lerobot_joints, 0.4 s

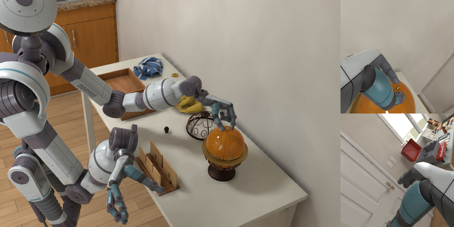R joints 30 -1 22 133 -63 -81 101, 490 -588 478, 69 -68 -25, -70 -72 0, 119, tips 21 -14 152, 30 130 154, 6 130 155. L joints 41 13 -17 94 33 -61 54, 831 36 275, 21 -75 -62, -96 -27 -1, 9, tips 23 -38 153, 23 -80 154, 9 -56 78. Torso joints 562. Base. Camera 558 -1369 1379, 1 80 -59, 100 1 2
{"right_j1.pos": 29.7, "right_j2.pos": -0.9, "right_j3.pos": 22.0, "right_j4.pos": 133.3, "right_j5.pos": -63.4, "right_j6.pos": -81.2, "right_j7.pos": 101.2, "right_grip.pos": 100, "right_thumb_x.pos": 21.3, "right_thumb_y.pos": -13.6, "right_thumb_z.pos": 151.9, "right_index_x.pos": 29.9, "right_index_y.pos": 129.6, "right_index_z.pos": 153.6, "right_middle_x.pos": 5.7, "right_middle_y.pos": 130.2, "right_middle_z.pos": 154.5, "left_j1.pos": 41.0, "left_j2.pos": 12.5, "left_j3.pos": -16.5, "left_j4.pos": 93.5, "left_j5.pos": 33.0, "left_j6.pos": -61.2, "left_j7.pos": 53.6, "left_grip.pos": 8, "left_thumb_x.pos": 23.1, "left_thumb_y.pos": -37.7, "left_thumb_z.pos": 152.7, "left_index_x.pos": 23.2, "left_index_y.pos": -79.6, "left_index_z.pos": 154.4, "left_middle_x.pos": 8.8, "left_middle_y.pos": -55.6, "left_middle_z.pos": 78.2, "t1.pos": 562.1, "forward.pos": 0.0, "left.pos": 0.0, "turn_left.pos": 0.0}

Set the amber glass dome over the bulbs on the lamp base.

{"right_j1.pos": 29.6, "right_j2.pos": -0.9, "right_j3.pos": 22.0, "right_j4.pos": 133.4, "right_j5.pos": -63.4, "right_j6.pos": -81.2, "right_j7.pos": 101.3, "right_grip.pos": 100, "right_thumb_x.pos": 21.2, "right_thumb_y.pos": -13.5, "right_thumb_z.pos": 151.9, "right_index_x.pos": 30.0, "right_index_y.pos": 129.5, "right_index_z.pos": 153.6, "right_middle_x.pos": 5.7, "right_middle_y.pos": 130.2, "right_middle_z.pos": 154.5, "left_j1.pos": 39.7, "left_j2.pos": 12.4, "left_j3.pos": -16.7, "left_j4.pos": 92.2, "left_j5.pos": 33.0, "left_j6.pos": -58.9, "left_j7.pos": 52.5, "left_grip.pos": 0, "left_thumb_x.pos": 26.5, "left_thumb_y.pos": -59.9, "left_thumb_z.pos": 145.5, "left_index_x.pos": 27.2, "left_index_y.pos": -56.2, "left_index_z.pos": 146.2, "left_middle_x.pos": 8.8, "left_middle_y.pos": -55.6, "left_middle_z.pos": 78.1, "t1.pos": 562.3, "forward.pos": 0.1, "left.pos": -0.1, "turn_left.pos": 0.0}
